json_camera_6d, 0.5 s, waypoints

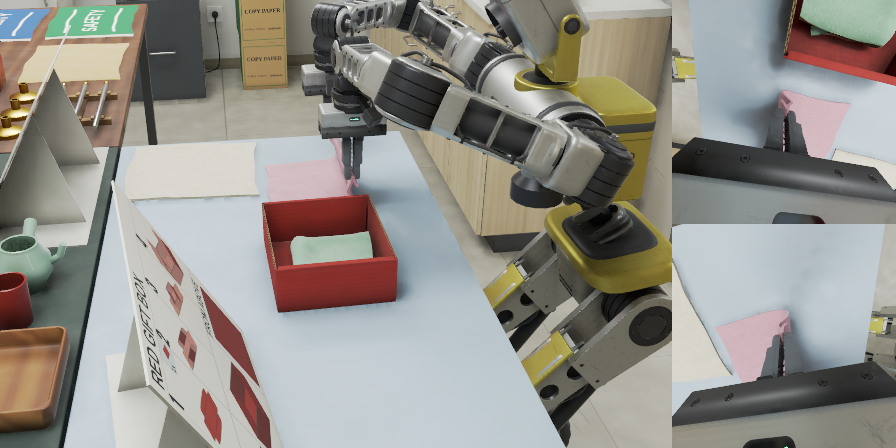R -6 -193 1726, 2 88 48, 99 -9 14, 4. L 28 -93 1541, 0 88 47, -99 8 -14, 4. Base. Camera 739, -1 -88 -48
{"right": {"position": [-0.006, -0.193, 1.726], "rotation": [-0.163, -0.471, 0.867, 0.986, -0.091, 0.136], "gripper": 0.004}, "left": {"position": [0.028, -0.093, 1.541], "rotation": [0.156, 0.468, -0.870, -0.988, 0.076, -0.136], "gripper": 0.004}, "base": [0.000, 0.000, 0.000]}

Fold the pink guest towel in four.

{"right": {"position": [-0.053, -0.180, 1.725], "rotation": [-0.163, -0.471, 0.867, 0.987, -0.089, 0.138], "gripper": 0.000}, "left": {"position": [-0.019, -0.080, 1.539], "rotation": [0.157, 0.467, -0.870, -0.988, 0.074, -0.139], "gripper": 0.000}, "base": [0.000, 0.000, 0.000]}
